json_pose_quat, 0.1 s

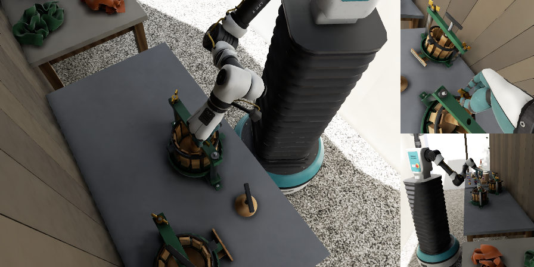R 413 -461 277, -8 -5 -100, 70 -72 -2, 7, tips 16 32 124, 15 62 125, 7 45 65, -10 42 58, -21 41 53. Base. Camera 846 -474 1104, -48 0 -87, 2 100 -1
{"arm": {"position": [0.413, -0.461, 0.277], "rotation": [0.009, 0.926, 0.376, -0.045], "gripper": 0.007, "thumb": [0.016, 0.032, 0.124], "index": [0.015, 0.062, 0.125], "middle": [0.007, 0.045, 0.065], "ring": [-0.010, 0.042, 0.058], "little": [-0.021, 0.041, 0.053]}, "base": [0.000, 0.000, 0.000]}

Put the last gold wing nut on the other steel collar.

{"arm": {"position": [0.423, -0.446, 0.279], "rotation": [0.008, 0.921, 0.388, -0.035], "gripper": 0.000, "thumb": [0.017, 0.044, 0.120], "index": [0.017, 0.050, 0.121], "middle": [0.007, 0.045, 0.063], "ring": [-0.010, 0.043, 0.056], "little": [-0.021, 0.042, 0.052]}}
